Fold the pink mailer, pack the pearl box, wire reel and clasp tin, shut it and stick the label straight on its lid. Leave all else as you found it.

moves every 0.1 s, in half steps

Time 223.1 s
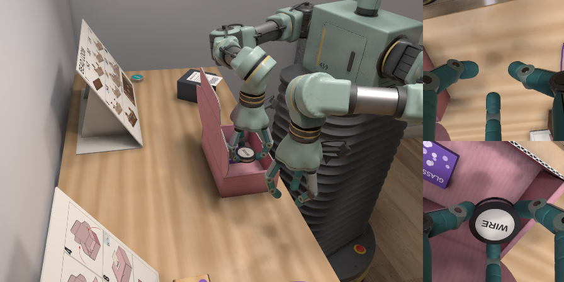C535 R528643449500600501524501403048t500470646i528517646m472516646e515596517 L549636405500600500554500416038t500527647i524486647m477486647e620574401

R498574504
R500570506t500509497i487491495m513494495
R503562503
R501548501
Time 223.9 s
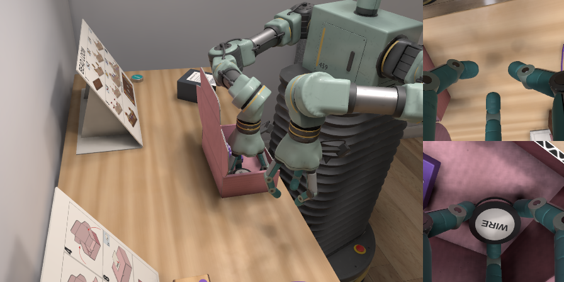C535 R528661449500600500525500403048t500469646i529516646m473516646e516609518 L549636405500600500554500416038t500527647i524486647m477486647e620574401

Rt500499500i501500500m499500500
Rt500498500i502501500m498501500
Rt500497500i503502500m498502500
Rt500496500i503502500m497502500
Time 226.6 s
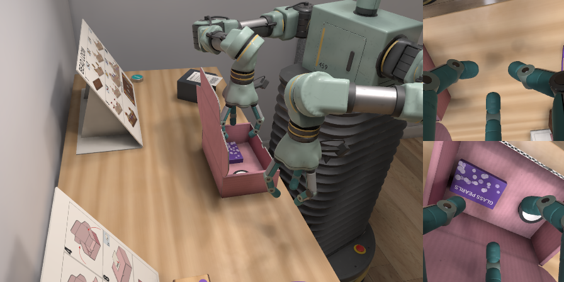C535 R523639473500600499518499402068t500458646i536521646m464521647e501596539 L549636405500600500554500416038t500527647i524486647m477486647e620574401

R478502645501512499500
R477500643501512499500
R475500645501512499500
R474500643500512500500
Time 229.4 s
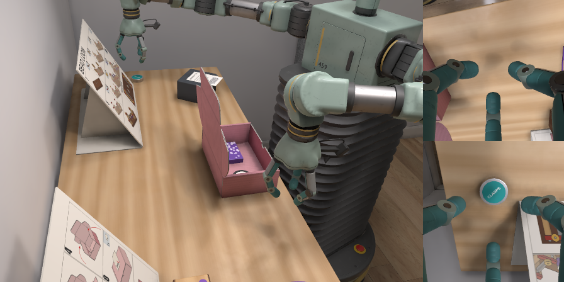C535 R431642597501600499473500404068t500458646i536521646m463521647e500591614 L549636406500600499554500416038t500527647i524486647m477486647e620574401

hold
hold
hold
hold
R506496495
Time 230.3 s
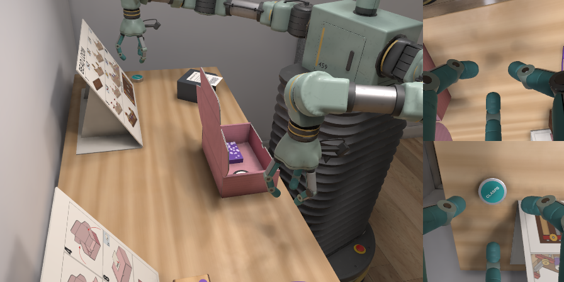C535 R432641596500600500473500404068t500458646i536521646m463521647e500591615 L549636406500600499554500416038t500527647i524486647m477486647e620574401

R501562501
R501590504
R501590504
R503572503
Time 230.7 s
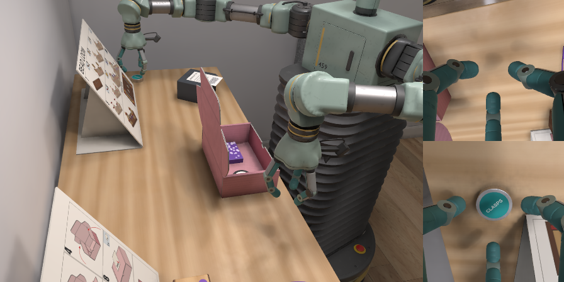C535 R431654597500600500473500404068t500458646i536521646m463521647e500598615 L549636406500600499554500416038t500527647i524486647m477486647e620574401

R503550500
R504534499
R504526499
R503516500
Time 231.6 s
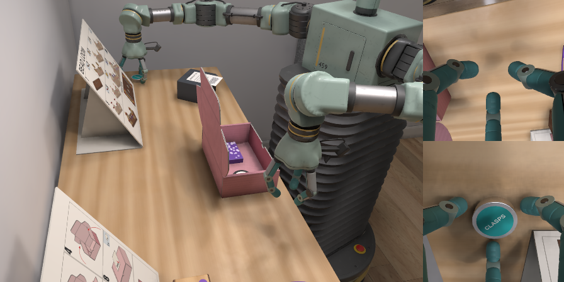C535 R431663597500600500473500404061t500462646i533520646m466519647e500602615 L549636406500600499554500416038t500527647i524486647m477486647e620574401

Rt500512500i490494500m511494500
Rt500511500i490494500m511494500
Rt500501500i499499500m503499500
R503500500t500503498i493496497m506497497
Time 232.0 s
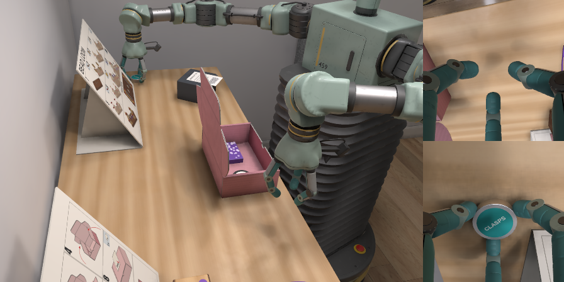C535 R431663597500600500473500404045t500471648i527516648m474515648e500602615 L549636406500600499554500416038t500527647i524486647m477486647e620574401

Rt500507496i488493494m511493494
Rt500511496i485491494m514492494
Rm513493495
R503496500i487492495
R503484500
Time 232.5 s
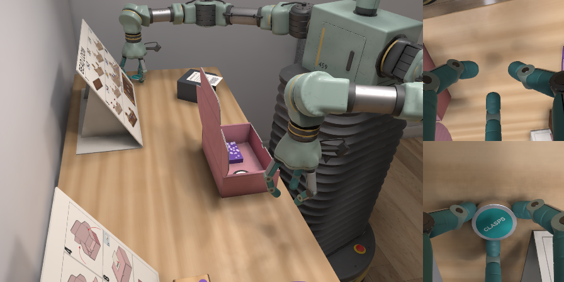C535 R431663597500600500473500404044t500471646i526515646m474514646e500602615 L549636406500600499554500416038t500527647i524486647m477486647e620574401

R503464500
R503430500
R504402499
R504384499
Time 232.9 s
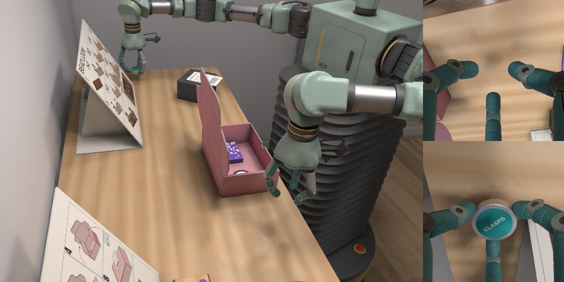C535 R431655597500600500473500404044t500471646i527515646m474514646e500598615 L549636406500600499554500416038t500527647i524486647m477486647e620574401

R504386499
R504420499
R504458499
hold
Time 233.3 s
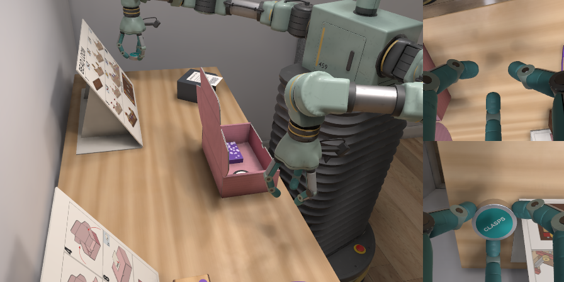C535 R431640597500600500473500404044t500471646i527515646m474514646e500590614 L549636406500600499554500416038t500527647i524486647m477486647e620574401

R503496500
hold
R507496493
R530496462500494500500
R557496426500490500500
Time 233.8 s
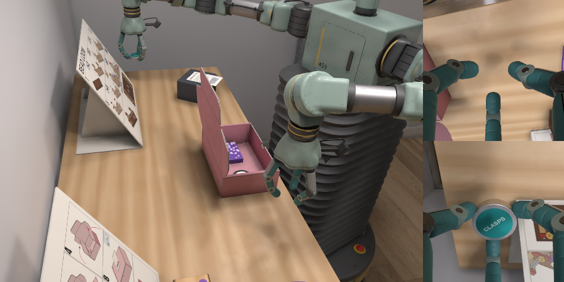C535 R433640594500600500475500403044t500471646i527515646m474514646e500590615 L549636406500600499554500416038t500527647i524486647m477486647e620574401

R580496397500486500500
R587494391500486500500
R587496388500484500500
R587496388499484499500
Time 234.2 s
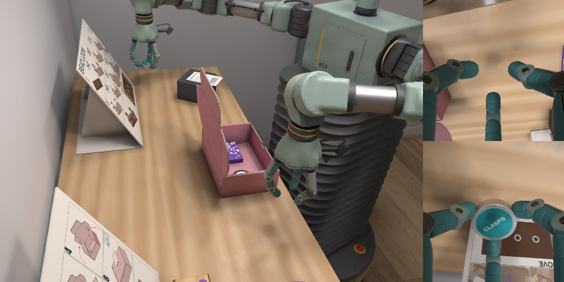C535 R447640576499600500483500401044t500471646i527515646m474514646e502593620 L549636406500600499554500416038t500527647i524486647m477486647e620574401

R586498386499484499500
R586496386499484499500
R584496388500484500500
R586496389499484499500
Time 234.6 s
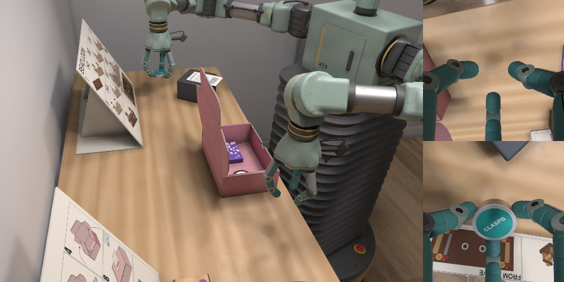C535 R462640556499600500493500400044t500471646i527515646m474514646e500594615 L549636406500600499554500416038t500527647i524486647m477486647e620574401

R586496389499484499500
R586496389499484499500
R584496388500484500500
R580496395500486500500
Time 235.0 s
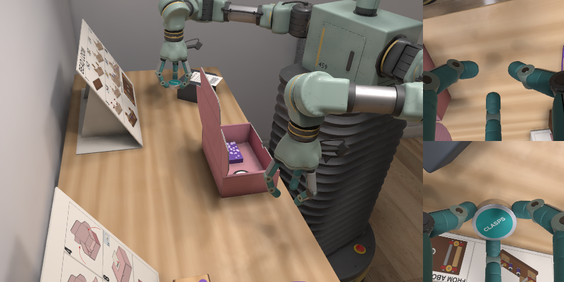C535 R476639537500600500502500400044t500471646i527515646m474514646e496596605 L549636406500600499554500416038t500527647i524486647m477486647e620574401

R557498426500490500500
R531498463
hold
hold
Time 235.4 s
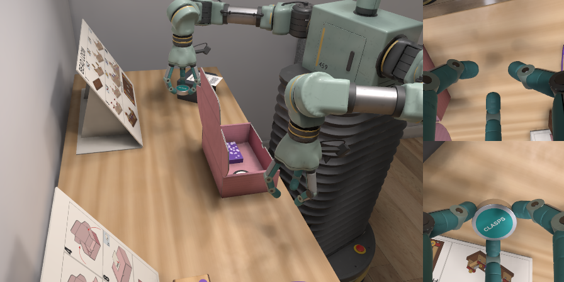C535 R482639530500600500505500400044t500471646i527515646m474514646e494596598 L549636405500600499554500416038t500527647i524486647m477486647e620574401

R500498503499500499500
hold
hold
R501496501 B500501499
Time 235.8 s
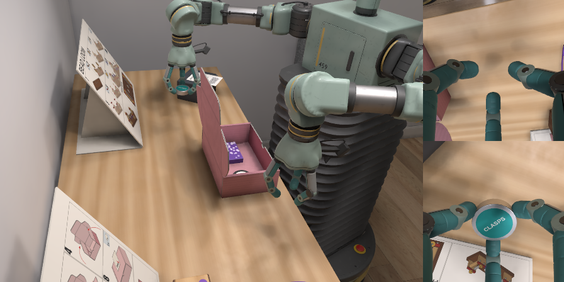C535 R482640530500600500505500400044t500471646i527515646m474514646e494596598 L549636405500600499554500416038t500527647i524486647m477486647e620574401

B499508493
B497520481
B496536467
B495549455
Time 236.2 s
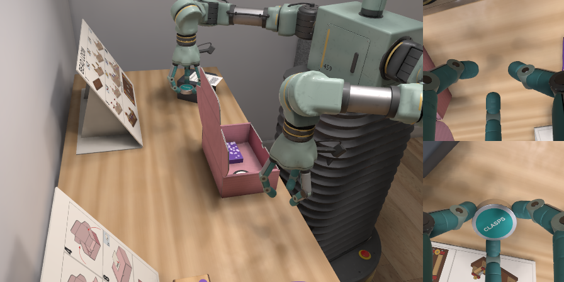C535 R485640532501600499501499400044t500471646i527515646m474514646e501596598 L547636405500600499550499413038t500527647i524486647m477486647e618574396

B494559446
B493564440
B493566439
B494563442
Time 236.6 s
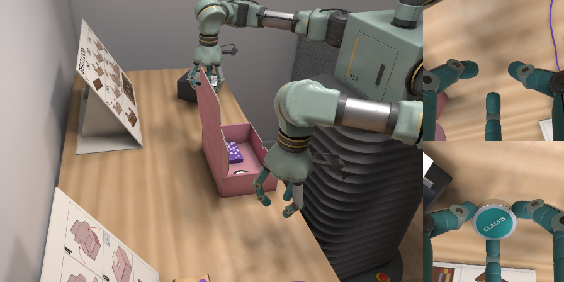C535 R504639533500600500483500401044t500471646i527515646m474514646e527596597 L542636396500600500534500406038t500527647i524486647m477486647e611574379

B495556448
B496545457
B496532469
B498517484
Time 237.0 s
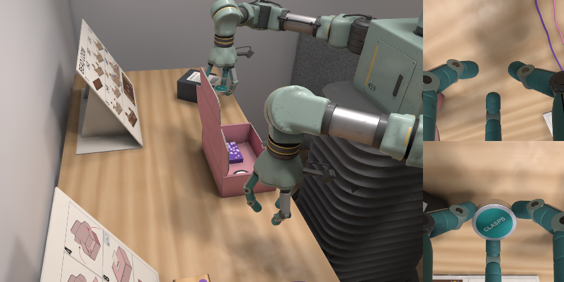C535 R514639532500600500473500404044t500471646i527515646m474514646e547596593 L537636392500600500524500403038t500527647i524486647m477486647e603574367

hold
hold
hold
hold
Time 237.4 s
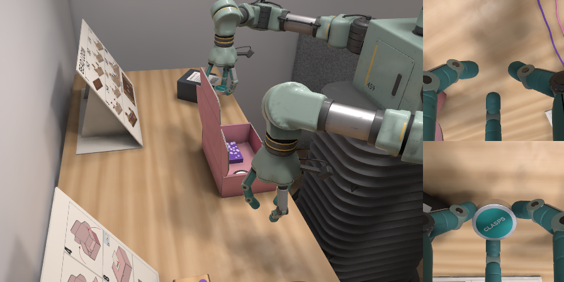C535 R514640534500600500472500404044t500471646i527515646m474514646e548596593 L536636394500600499523499403038t500527647i524486647m477486647e602574366

hold
hold
hold
hold
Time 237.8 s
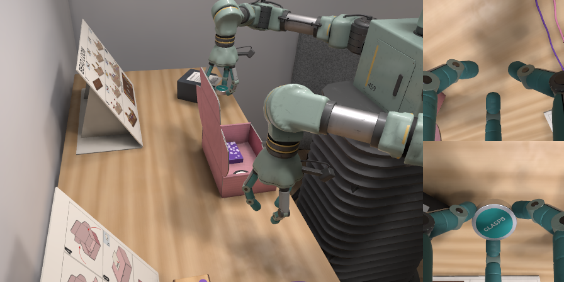C535 R514639533500600500472500404044t500471646i527515646m474514646e548596592 L537636393500600500523500403038t500527647i524486647m477486647e602574365

R513498455
R525498409
R537496369
R537496360
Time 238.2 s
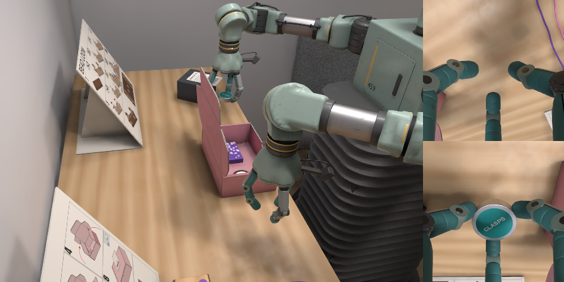C535 R518639518500600500472500404044t500471646i527515646m474514646e544597584 L537636393500600500523500403038t500527647i524486647m477486647e602574365

R540496360
R539498362
R539496364
R539496364
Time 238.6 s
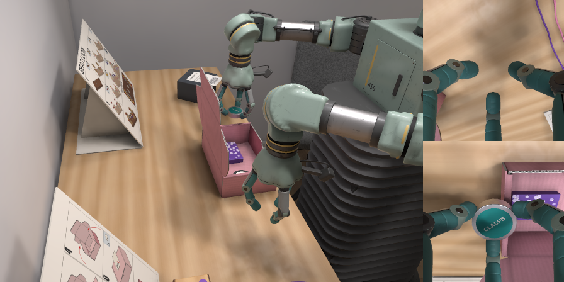C535 R524639494500600500472500404044t500471646i527515646m474514646e537598564 L537636393500600500523500403038t500527647i524486647m477486647e602574365

R536496364499498501500
R537498363
R537498363
R537502371
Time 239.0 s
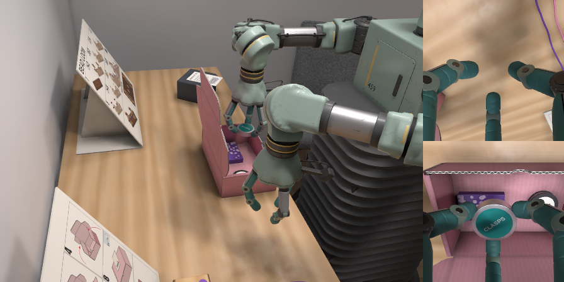C535 R530639473500600500473500404044t500471646i527515646m474514646e535598541 L537636393500600500523500403038t500527647i524486647m477486647e602574365

R525522412
R515548457
R505568493
R501574504
